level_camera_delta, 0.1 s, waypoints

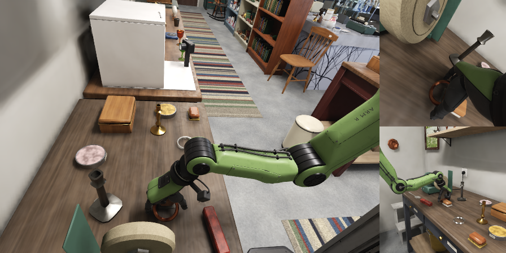R -9 557 294, 17 98 3, -98 18 -10, 60, tips 15 -5 124, 15 98 126, 6 44 74, -10 40 66. Camera 1442, 7 64 76, 99 -10 0

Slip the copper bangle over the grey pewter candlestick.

R500500500500500500490t500508501i500492501m500499499r500500500
